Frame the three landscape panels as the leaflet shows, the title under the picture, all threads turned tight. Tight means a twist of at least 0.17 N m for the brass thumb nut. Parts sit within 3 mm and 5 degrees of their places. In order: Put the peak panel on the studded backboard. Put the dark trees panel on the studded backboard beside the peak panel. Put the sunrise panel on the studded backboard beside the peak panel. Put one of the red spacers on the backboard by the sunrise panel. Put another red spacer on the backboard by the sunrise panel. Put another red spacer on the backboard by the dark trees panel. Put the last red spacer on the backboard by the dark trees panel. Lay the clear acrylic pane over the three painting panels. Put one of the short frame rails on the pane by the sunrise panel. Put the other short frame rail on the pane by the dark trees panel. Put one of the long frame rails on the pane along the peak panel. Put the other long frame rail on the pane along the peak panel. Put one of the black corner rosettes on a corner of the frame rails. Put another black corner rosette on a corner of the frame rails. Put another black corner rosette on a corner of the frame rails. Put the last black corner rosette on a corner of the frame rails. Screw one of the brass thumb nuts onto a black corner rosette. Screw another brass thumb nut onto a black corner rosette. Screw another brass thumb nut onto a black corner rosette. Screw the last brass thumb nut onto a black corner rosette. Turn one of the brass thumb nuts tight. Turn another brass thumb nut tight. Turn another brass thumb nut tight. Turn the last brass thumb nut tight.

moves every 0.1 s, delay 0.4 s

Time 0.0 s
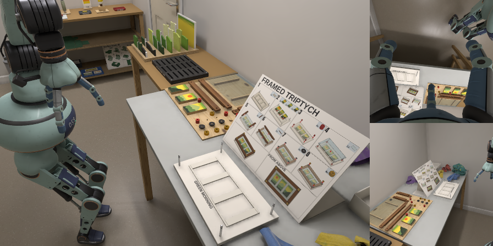C536 R421596399501600500495500600142t500418647i571541647m429541647e376500464

hold
B501499501
B502496503
B505491507
B508487510
B510483514
B512479517
B514476519
B516473521
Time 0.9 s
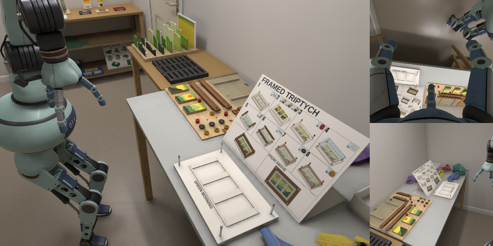C536 R423596398501600500493500600142t500418647i571541647m429541647e377500463

B519469524
B520467526
B521466527
B522465528
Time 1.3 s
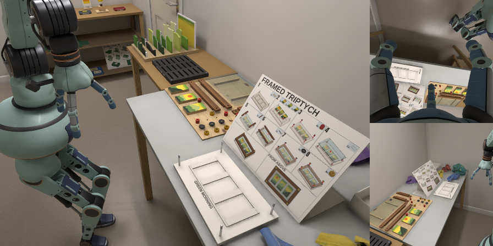C536 R433596393501600500489500599142t500418647i571541647m429541647e384500455

B522464529
B522464530
B522463530
B522464529
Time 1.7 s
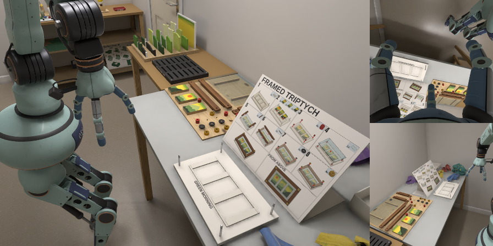C536 R449596385500600500481500598142t500418647i571541647m429541647e395500444

B522465528
B521466527
B519469524
B517471523
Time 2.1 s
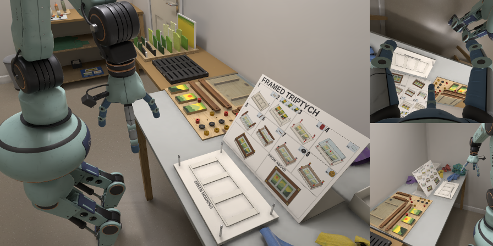C536 R468596379500600500472500596142t500418647i571541647m429541647e409500432

B515474521
B513478518
B511481515
B509485512
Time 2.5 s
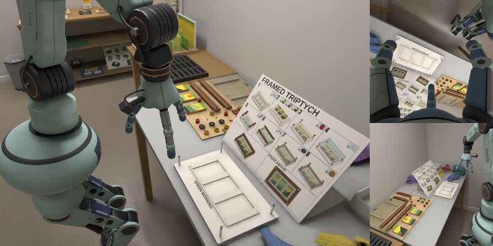C536 R487596374500600500464500593142t500418647i571541647m429541647e423500422

B507489509
B504493505
hold
hold
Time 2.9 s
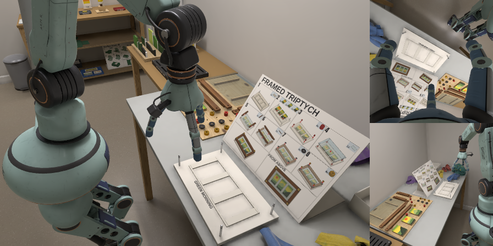C536 R499596371500600500459500591142t500418647i571541647m429541647e433500416

hold
hold
hold
R501503516500508500500t500505500i495497500m505497500
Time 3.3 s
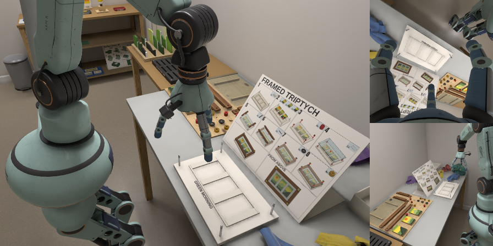C536 R503596371500600500457500590142t500418647i571541647m429541647e436500414

R502506533500516500500t500512500i490494500m510494500
R503509544500524500500t500511500i490494500m510494500
R503512548500530500500t500509499i491495499m509495499
R503514549500532500500t500506500i491495500m509495500
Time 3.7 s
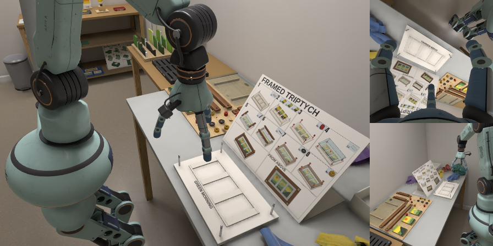C536 R503596371500600500457500591142t500418647i571541647m429541647e436500414

R503515550501533499500t500505500i490495500m510495500
R504516550501534499500t500506500i496498500m504498500
R504517549501534500500t500507500i496498500m504498500
R503518549501533500500t500508500i497498500m503498500
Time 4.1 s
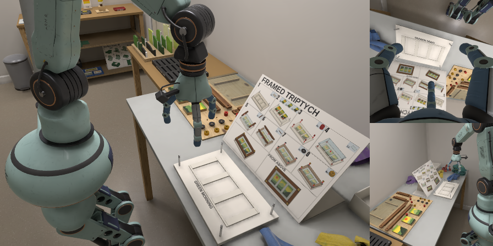C536 R504600388500600500490500600121t500431647i559534647m441534647e433499420

R503517548501533499500t500499500i495497500m505497500
R503518548501533499500t500507500i484490499m516490499
R504519548501533500500t500502500i499499500m501499500
R504520548501533500500t500505500i497498500m503498500
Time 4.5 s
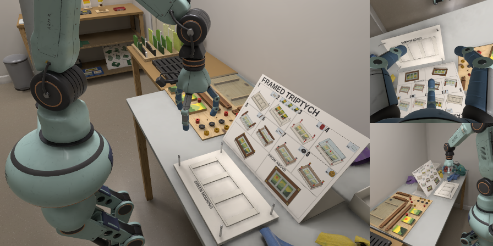C536 R506607410500600499540500592104t500439647i551530647m449530647e433499423

R504521549501534500500t500499500i507504500m493504500
R503521548501534499500
R503521548501533499500t500499500
R504522547501533500500
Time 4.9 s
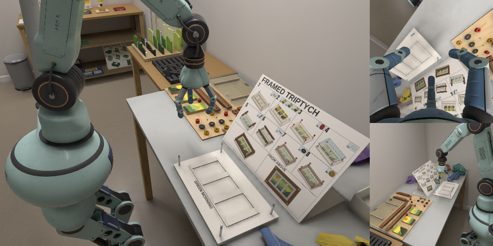C536 R507615431501600499579500561084t500445647i541524647m459524647e438500427

R504523547501534500500
R504523547501533499500
R503524547501533499500
R503525546501533500500
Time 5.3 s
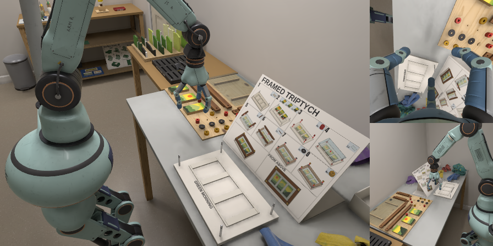C536 R508624453501600499599499516094t500444647i547527647m453527647e446504434

R504525545501533500500
R504527545501534499500
R503528543501533499500
R503529539501531499500
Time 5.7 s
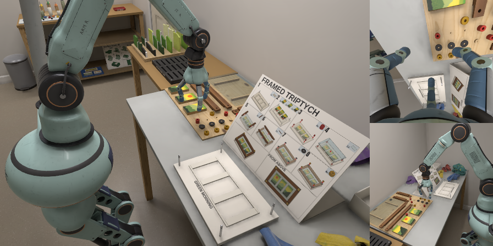C536 R510634473500600499594499466095t500444647i548527647m452527647e454511444

R503528534501528500500
R502523523501520500500
R501518513501511499500
R501510505501505499500
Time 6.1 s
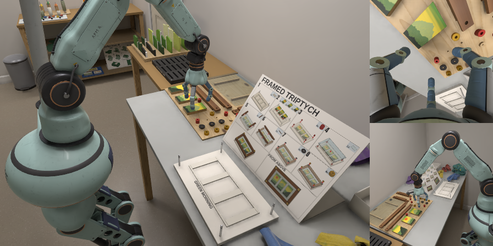C536 R511645493500600499566499425095t500444647i548527647m452527647e462522457

R500504501
hold
hold
R500500500
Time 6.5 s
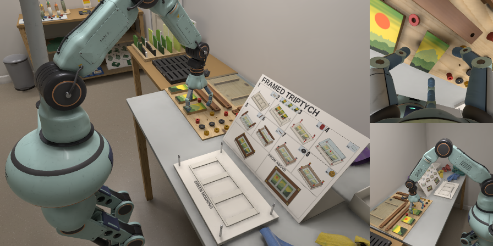C536 R512656504500600500539500408095t500444647i548527647m452527647e466531465

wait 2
R500502497
R500504494
R500506495500499500500
R500508499
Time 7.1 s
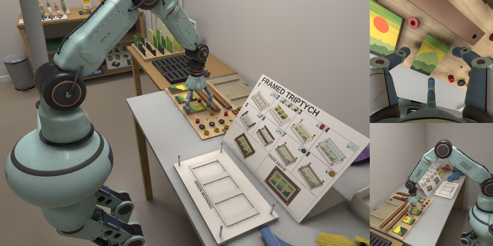C536 R512657504500600500538500408095t500444647i548527647m452527647e466532465

R500509500
R500508500
R500505500
R500503500
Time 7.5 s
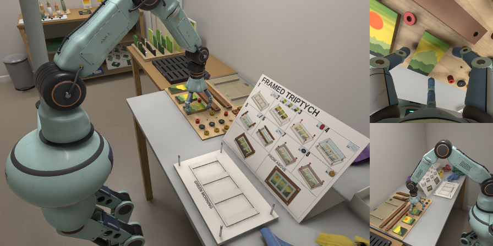C536 R512659503500600500539500408095t500444647i548527647m452527647e467532465

R500502500
hold
hold
hold
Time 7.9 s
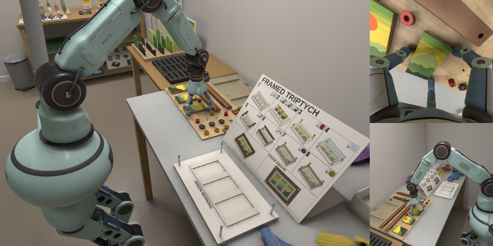C536 R512662503500600500539500408095t500444647i548527647m452527647e468534466

Rt500511500i488493500m512493500
hold
hold
Rt500505500i494496500m506497500
Rt500508498i493495499m507495499
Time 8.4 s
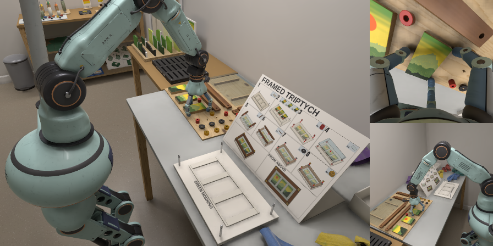C536 R512662503500600500539500408094t500445647i547527647m453527647e468534466

Rt500511498i492493499m508493499
Rt500513497i492492498m508492498
Rt500515497i493491498m507490498
Rt500517497i494490497m506489497
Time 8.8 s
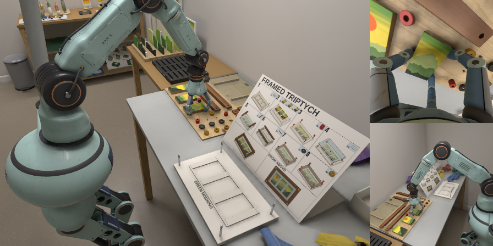C536 R512662503500600500539500408074t500452647i537522647m463523647e468534466

hold
hold
R499487496
R498475489
R497472473
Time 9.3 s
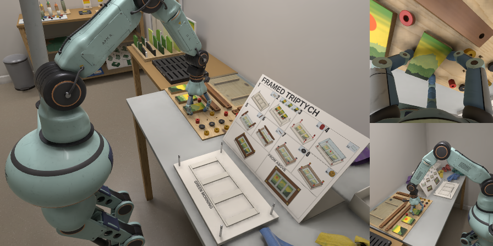C536 R512662503500600500539500408070t500453646i535522646m466522646e468534466

R497474459
R498479450
R499484447
R500489447
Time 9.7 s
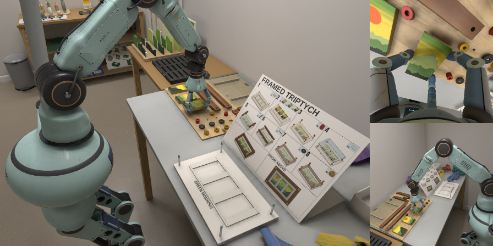C536 R511655499501600500539500408070t500453646i535522646m466522646e466530463

R501491447
R503493447
R504494447
R506496446
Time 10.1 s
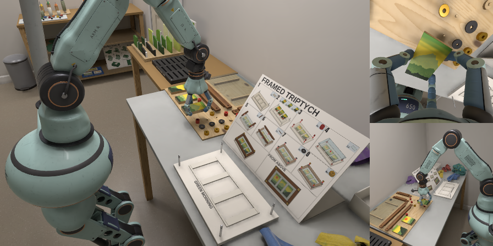C536 R510647477501600501539500408070t500453646i535522646m466522646e462519451

R507497447
R508498447
R509499446
R510501446
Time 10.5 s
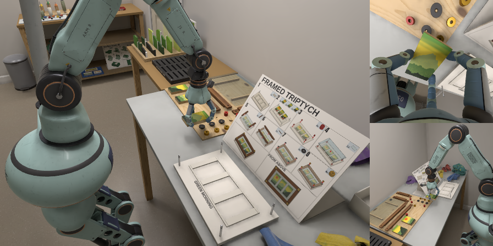C536 R512644454501600501539500408070t500453646i535522646m466522646e460514439

R512502447
R513503447
R514505448
R515507449499499500500
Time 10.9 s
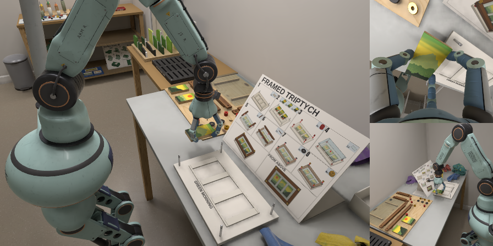C536 R515643430501600501539500408070t500453646i535522646m466522646e461513429

R516508450
R516511453499500500500
R516515458
R512516471
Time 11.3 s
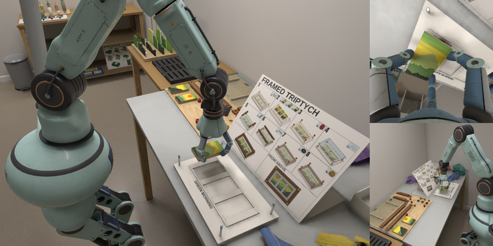C536 R521645407500600501539500408070t500453646i535522646m466522646e466516419

R508515484
R504509493
R501504499
hold
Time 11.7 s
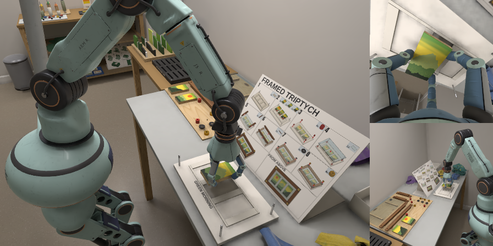C536 R528651387500600500540500408070t500453646i535522646m466522646e473523408

hold
hold
R500505500
R500510500
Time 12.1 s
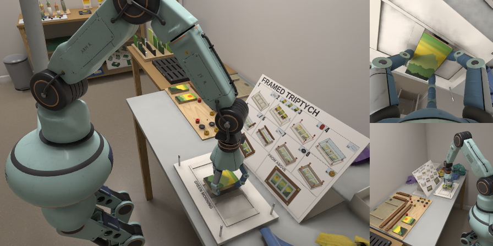C536 R529654384500600500540500408070t500453646i535522646m466522646e476527406

R501510500
R501507500
R500505500
R500504500
